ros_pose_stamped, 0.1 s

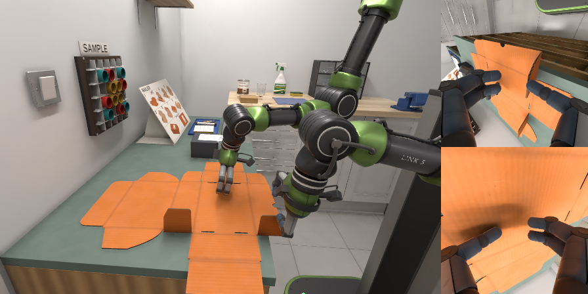R 538 -45 834, 17 40 -90, -7 91 40, 38, tips 0 -28 128, 12 28 130, -12 28 130. L 402 115 907, 10 -65 -76, 9 76 -64, 37, tips 0 27 129, 12 -28 130, -12 -28 130. Base. Camera 547 569 1240, -1 -93 -38, -100 -1 3
right_pose: {position: {x: 0.5379, y: -0.0454, z: 0.8343}, orientation: {x: -0.016, y: 0.974, z: 0.206, w: 0.090}}
right_gripper: {position: 0.0382}
right_thumb: {thumb_x: 0.0000, thumb_y: -0.0277, thumb_z: 0.1283}
right_index: {index_x: 0.0115, index_y: 0.0275, index_z: 0.1305}
right_middle: {middle_x: -0.0115, middle_y: 0.0275, middle_z: 0.1305}
left_pose: {position: {x: 0.4019, y: 0.1149, z: 0.9067}, orientation: {x: 0.026, y: 0.937, z: -0.343, w: 0.065}}
left_gripper: {position: 0.0369}
left_thumb: {thumb_x: 0.0000, thumb_y: 0.0265, thumb_z: 0.1285}
left_index: {index_x: 0.0115, index_y: -0.0275, index_z: 0.1304}
left_middle: {middle_x: -0.0115, middle_y: -0.0275, middle_z: 0.1304}
base: {forward: 0.0000, left: 0.0000, turn_left: 0.000}

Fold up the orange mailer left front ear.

right_pose: {position: {x: 0.5360, y: -0.0455, z: 0.8221}, orientation: {x: -0.016, y: 0.973, z: 0.215, w: 0.086}}
right_gripper: {position: 0.0585}
right_thumb: {thumb_x: 0.0000, thumb_y: -0.0483, thumb_z: 0.1351}
right_index: {index_x: 0.0115, index_y: 0.0276, index_z: 0.1304}
right_middle: {middle_x: -0.0115, middle_y: 0.0276, middle_z: 0.1304}
left_pose: {position: {x: 0.4021, y: 0.0904, z: 0.9006}, orientation: {x: 0.035, y: 0.934, z: -0.349, w: 0.066}}
left_gripper: {position: 0.0395}
left_thumb: {thumb_x: 0.0000, thumb_y: 0.0295, thumb_z: 0.1305}
left_index: {index_x: 0.0115, index_y: -0.0278, index_z: 0.1305}
left_middle: {middle_x: -0.0115, middle_y: -0.0278, middle_z: 0.1305}
base: {forward: 0.0001, left: 0.0001, turn_left: 0.000}
